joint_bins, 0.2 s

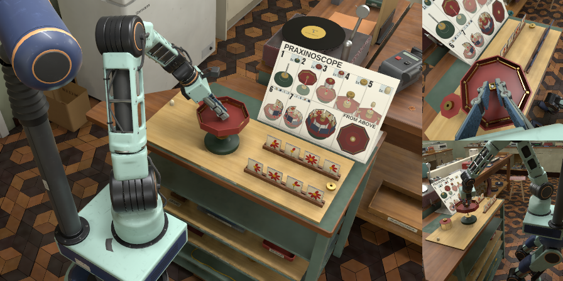R joints -41 23 -21 116 -41 37 -80, 533 50 957, 38 -41 -83, -72 -70 1, 17. Torso joints 328. Base. Camera -506 -549 1996, 61 38 -70, 53 -85 0

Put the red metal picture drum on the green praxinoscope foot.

127 140 126 131 122 116 140 0 128 128 128 128
